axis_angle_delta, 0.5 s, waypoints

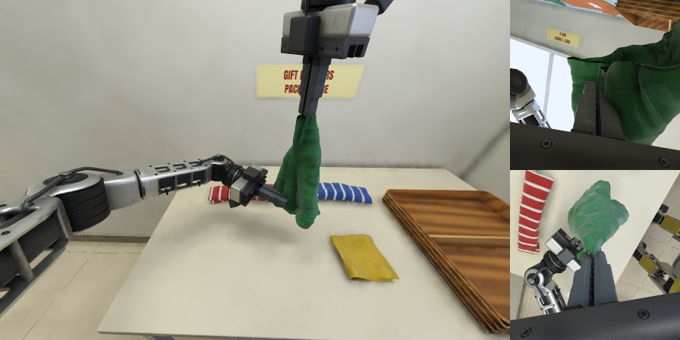R 426 -89 441, 5 0 -100, -84 -55 -4, 2. L 427 -69 218, -50 -86 -11, 87 -50 0, 2. Base. Head 0 35. Camera 128 0 521, 81 0 -58, 0 -100 0

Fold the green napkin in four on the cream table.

right position: 0.0 0.0 0.0; rotation: 0.21 0.24 0.95 0.1; gripper: 0.0
left position: 0.4 2.9 1.1; rotation: 0.40 -0.15 0.90 11.1; gripper: 0.1
base: 0.0 0.0 0.0
head: -0.1 0.1
